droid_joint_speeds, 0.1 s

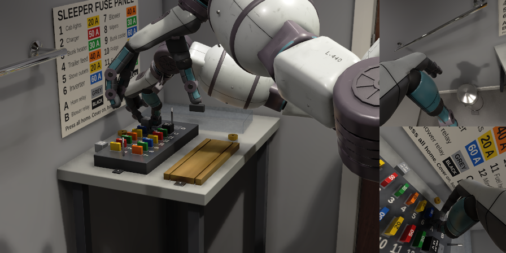R joints 32 15 8 81 -20 -76 8, 734 -541 886, -16 -37 -91, 89 -46 4, 8, tips 22 39 152, 23 78 154, 9 56 78. L joints 67 28 -61 109 34 -95 62, 681 5 1100, 0 0 -100, -100 0 0, 119, tips 21 13 152, 30 -130 154, 6 -130 154. Torso joints 569. Base. Camera 625 1117 1408, 0 -95 -31, -100 1 -1

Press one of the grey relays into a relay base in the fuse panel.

[0.01, 0.00, 0.00, -0.02, 0.00, 0.01, 0.00, 1.00, 0.000, 0.000, 0.000, 0.000, 0.000, 0.000, 0.000, 0.000, 0.000, 0.01, 0.00, 0.00, -0.01, 0.00, 0.00, 0.00, 0.00, 0.000, 0.000, 0.000, 0.000, 0.000, 0.000, 0.000, 0.000, 0.000, -0.002, 0.000, 0.000, 0.00]
